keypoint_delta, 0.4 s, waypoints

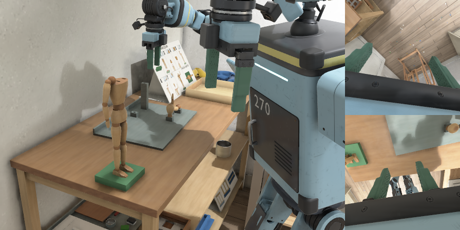R -58 306 1224, -1 100 1, 36 0 93, 50. L 95 180 545, 0 100 0, 25 0 -97, 110. Base. Camera 634, 2 38 92, 100 -4 0

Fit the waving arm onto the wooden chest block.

R534542600474501524532499481 L500500500500500501500500501 B500500500
